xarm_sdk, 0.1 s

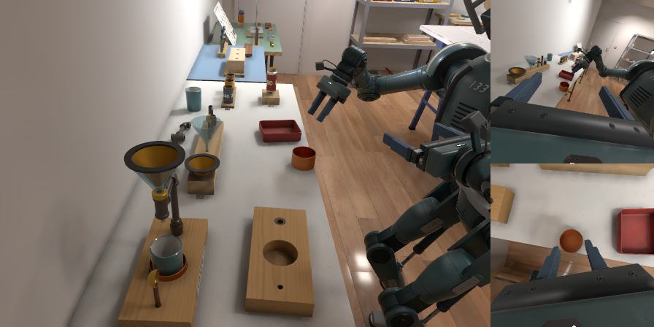R 471 -159 181, 47 22 -86, 43 -90 0, 47. L 331 283 345, 40 -92 -7, -92 -40 6, 110. Base. Camera 619 957 669, 6 -85 -53, -100 -9 3
right.set_servo_cartesian([471.0, -159.4, 180.9, 179.8, -31.2, 25.6])
right.set_gripper_position(364)
left.set_servo_cartesian([331.3, 283.2, 344.8, 140.9, -84.9, -27.5])
left.set_gripper_position(850)
base.move(0.0, 0.0, 0.0)

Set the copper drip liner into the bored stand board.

right.set_servo_cartesian([453.2, -157.9, 144.0, 180.1, -30.2, 26.0])
right.set_gripper_position(673)
left.set_servo_cartesian([331.4, 283.1, 344.4, 140.9, -84.9, -27.5])
